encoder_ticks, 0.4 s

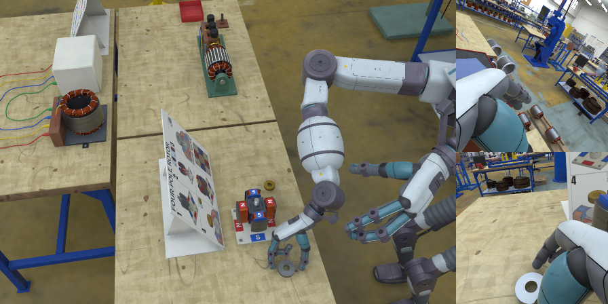R joints 121 22 -110 109 29 -54 137, 721 193 25, 9 61 -79, 99 -15 0, 44, tips 22 14 153, 21 102 155, 8 54 92. L joints 33 132 28 124 -103 67 -27, 668 324 576, 81 -27 -52, -30 -95 3, 119, tips 21 14 152, 30 -130 154, 6 -130 154. Torso joints 383. Base. Camera 963 770 1267, -6 -65 -76, -100 10 0
3425,2294,800,3292,2376,1434,3609,44,22,14,153,21,102,155,8,54,92,2426,3545,2362,3460,871,2807,1746,119,21,14,152,30,-130,154,6,-130,154,383,0,0,2048

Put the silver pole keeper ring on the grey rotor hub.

3410,2290,801,3282,2364,1435,3610,47,22,11,153,21,104,155,8,54,93,2425,3545,2361,3459,870,2806,1745,119,21,14,152,30,-130,154,6,-130,154,383,0,0,2048
